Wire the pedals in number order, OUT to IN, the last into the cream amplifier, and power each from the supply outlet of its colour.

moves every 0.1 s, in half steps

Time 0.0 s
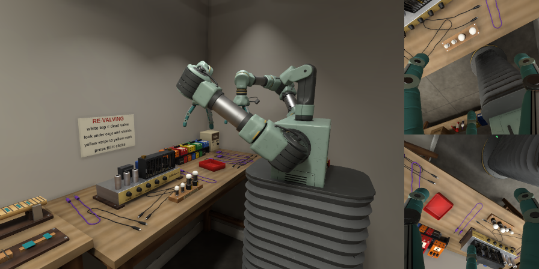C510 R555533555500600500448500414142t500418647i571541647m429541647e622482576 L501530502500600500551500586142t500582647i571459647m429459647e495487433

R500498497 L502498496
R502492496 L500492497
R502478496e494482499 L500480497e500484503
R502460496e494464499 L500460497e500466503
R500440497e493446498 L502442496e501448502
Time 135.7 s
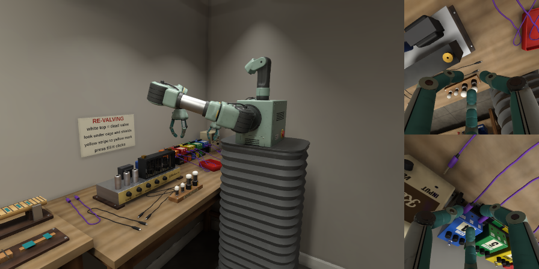C510 R524581695481598508459500409037t500476646i521512646m473513648e599510660 L469552555500600500551500586031t500524647i520488646m480488646e456495485

R535394534498498494500
R533428540498496494500
R532470546498496494500
R532526546497496492500
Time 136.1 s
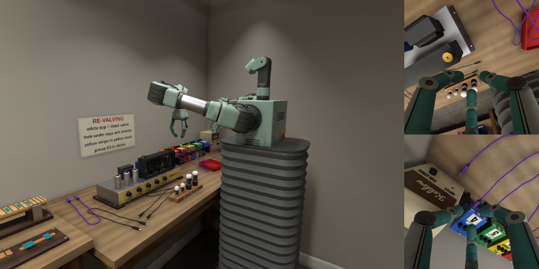C510 R530568701484598507460500408033t500476646i521512646m479512647e600505659 L469552555500600500551500586031t500524647i520488646m480488646e456495485

R532570546
R530602543498498494500
R526612538499498496500
R522604529499498496500
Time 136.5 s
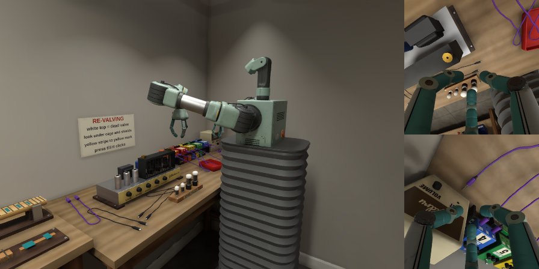C510 R535582709487599505462499408033t500476646i521512646m479512647e596512660 L470552555500600500551500586031t500524647i520488646m480488646e456495486

R517586520500498497500
R510560510
R507538502
R503518498
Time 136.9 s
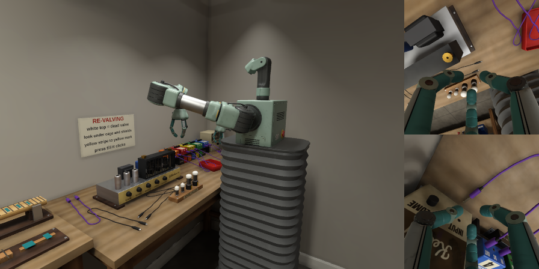C510 R537595712489599504462500407033t500476646i521512646m479512647e593519660 L469552555500600500551500586031t500524647i520488646m480488646e456495485

R502506496
hold
hold
hold
R502504493500506497500
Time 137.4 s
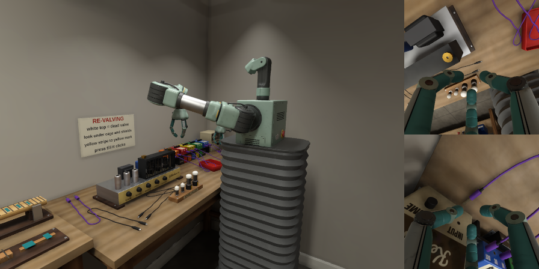C510 R537596712488599504462500407033t500476646i521512646m479512647e592520660 L469552555500600500551500586031t500524647i520488646m480488646e456495485

R504512492499512496500
R506526488498524494500
R508538487498532494500e472518496 Le501500504
R508548487497538492500
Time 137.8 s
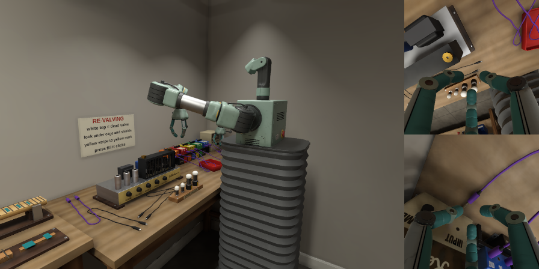C510 R537600711492600505453500412033t500476646i521512646m479512647e591521660 L469552555500600500551500586031t500524647i520488646m480488646e456495485

R508552487495538494500
R506552488496530495500
R506550491498520497500
R502544493
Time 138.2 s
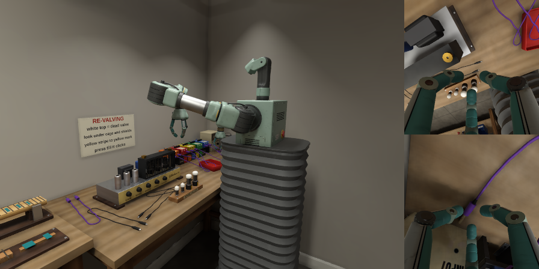C510 R538609710496600503438500422033t500476646i521512646m479512647e588525660 L469552555500600500551500586031t500524647i520488646m480488646e456494485

R501534494
R501522494
R502514496t500504500i497498500m504498500
R502506496i496498500m505497500
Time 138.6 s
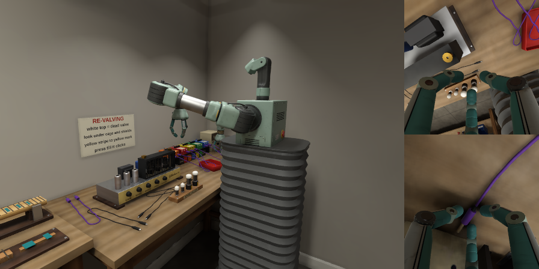C510 R538614710496600503436500423031t500476646i521512646m479512647e586529659 L469552555500600500551500586031t500524647i520488646m480488646e456494485

R502504496t500508500i493496500m508495500
R502506496t500504500i492496500m505497499
R502508499t500504500i497498500m505497499
Rt500499500i497498501m501500500
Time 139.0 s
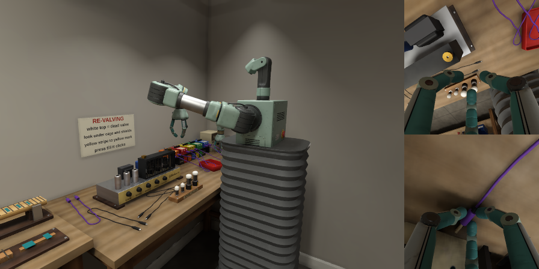C510 R539615710496600503436500423018t500482646i514508646m485509647e585529659 L470552554500600500551500586031t500524647i520488646m480488646e456494486

R500508497500500500500t500507497i493496496m509495495
Rt500521489i476485483m526485482
Rt500533478i464479466m537478465
Rt500535474i464477462m532478466
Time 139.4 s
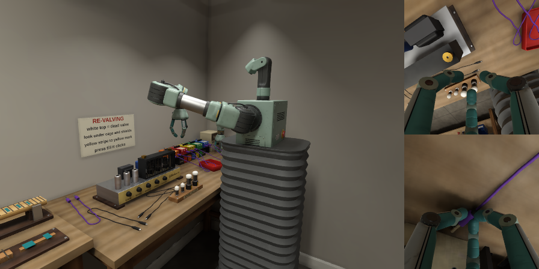C510 R539615710497600504436501423007t500484645i508507643m497507642e585530659 L470552555500600500551500586031t500524647i520488646m480488646e456494486

Rt500535474i467477465m527478471
R500504493t500533476m526477471
Ri468476465m525476471
hold
hold
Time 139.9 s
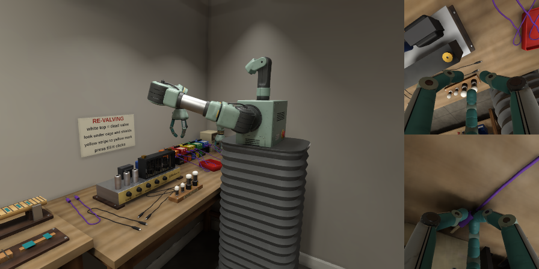C510 R539615710496600504436501423006t500485644i508507643m497507642e585530659 L470552555500600500551500586031t500524647i520488646m480488646e456494486

R500498493
R500492493i469476465m524476472
R500482493
R501472494t501535474i469475465m524475473
R502466496t500529481i471481471m525480473
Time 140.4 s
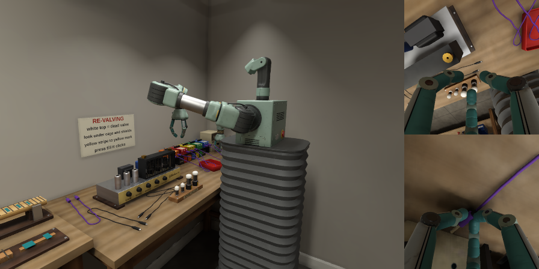C510 R538613710496600503436500423006t500485644i508507643m497507642e586528659 L469552555500600499551500586031t500524647i520488646m480488646e456494485

R504462495t500524486i476484479m520483481
R502450496
R501436494
R498412491
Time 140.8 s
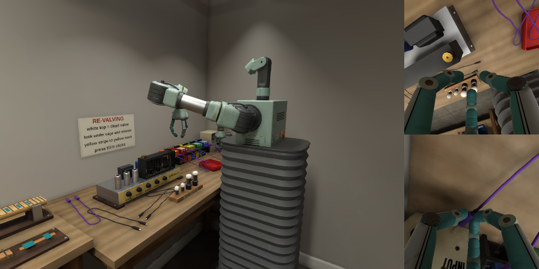C510 R538605710496600503436500423006t500485645i508507643m497507642e588524660 L469552555500600500551500586031t500524647i520488646m480488646e456494485

R496394485500498500500
R492380476500494500500
R489372466500492500500
R484370455499488498500
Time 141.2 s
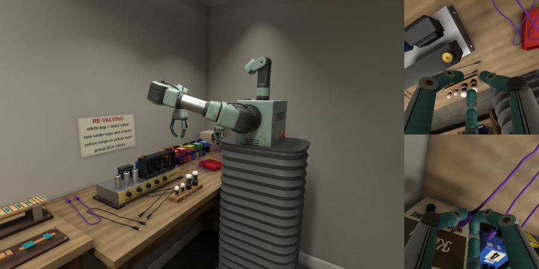C510 R537587706496600503439500421006t500485645i508507643m497507642e593514660 L469552555500600500551500586031t500524647i520488646m480488646e456494485

R482370446499488498500
R478378437499486498500
R473390430499486498500
R469416418499484498500
